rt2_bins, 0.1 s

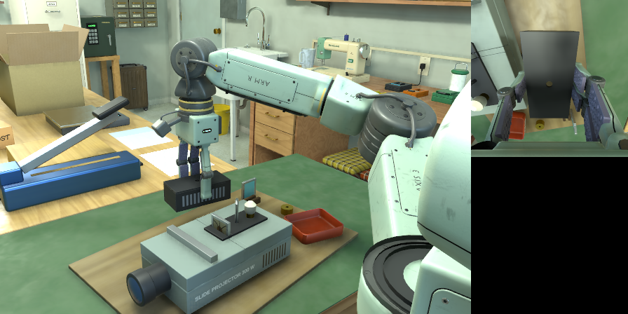R 726 -199 117, -1 1 -100, 96 -29 -1, 58. Base. Camera 173 327 471, 61 -71 -36, -75 -66 2

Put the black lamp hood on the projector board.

0 132 127 115 128 128 123 150 128 128 128
